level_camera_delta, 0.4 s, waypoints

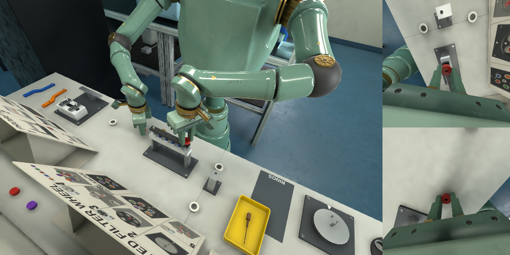R -174 626 566, 1 100 1, -19 0 98, 21. L 9 486 406, 0 100 -1, -84 -1 -55, 21. Base. Camera 642, 4 73 69, 100 -5 0

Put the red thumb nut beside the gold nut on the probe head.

R500471500500499500479 L500502500500512500479 B500500500
